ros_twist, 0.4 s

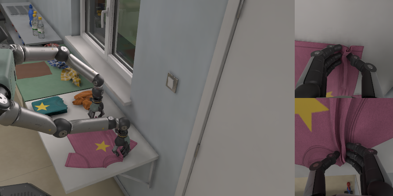R 688 -109 779, 0 0 -100, 97 26 0, 16, tips 0 -19 145, 23 15 146, 0 14 146, -23 10 147. L 592 243 779, -2 -1 -100, 97 26 -2, 11, tips 0 16 145, 23 -14 146, 0 -13 146, -23 -13 146. Base. Camera 321 -1327 2049, 31 77 -55, 95 -29 12

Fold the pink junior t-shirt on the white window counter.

right_twist: {linear: {x: 0.000, y: 0.000, z: -0.003}, angular: {x: 0.00, y: 0.00, z: 0.00}}
right_gripper: {position: 0.005}
right_thumb: {thumb_x: 0.000, thumb_y: 0.009, thumb_z: 0.002}
right_index: {index_x: 0.000, index_y: -0.011, index_z: 0.003}
right_middle: {middle_x: 0.000, middle_y: -0.011, middle_z: 0.003}
right_ring: {ring_x: 0.000, ring_y: -0.013, ring_z: 0.000}
left_twist: {linear: {x: 0.000, y: 0.000, z: 0.000}, angular: {x: 0.00, y: 0.00, z: 0.00}}
left_gripper: {position: 0.000}
left_thumb: {thumb_x: 0.000, thumb_y: -0.008, thumb_z: 0.000}
left_index: {index_x: 0.000, index_y: 0.011, index_z: -0.001}
left_middle: {middle_x: 0.000, middle_y: 0.011, middle_z: 0.001}
left_ring: {ring_x: 0.000, ring_y: 0.013, ring_z: 0.000}
cmd_vel: {linear: {x: 0.000, y: 0.000}, angular: {z: 0.000}}
